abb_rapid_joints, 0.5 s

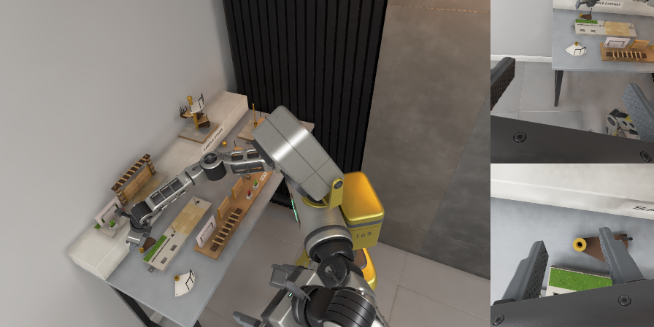R joints 86 14 -96 43 -109 64 51, 693 -178 79, 44 -12 -89, -27 -96 0, 53. L joints 55 102 12 108 -40 92 -6, 250 313 510, 59 -56 -58, -72 -70 -6, 110. Torso joints 424. Base. Camera 237 617 1153, 0 -72 -70, -98 13 -12
T_ROB_R: MoveAbsJ [85.6,13.9,-95.7,43.0,-108.8,63.7,50.8], vmax, fine, tool0;
T_ROB_R: g_MoveTo 53.0;
T_ROB_L: MoveAbsJ [55.4,102.0,12.3,108.4,-39.5,92.1,-6.0], vmax, fine, tool0;
T_ROB_L: g_MoveTo 110.0;
Set_torso [423.6];
Set_base [0.0,0.0,0.0];

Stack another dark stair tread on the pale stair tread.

T_ROB_R: MoveAbsJ [82.3,13.2,-96.1,40.5,-109.1,60.3,49.2], vmax, fine, tool0;
T_ROB_R: g_MoveTo 39.0;
Set_base [-0.3,0.0,0.0];
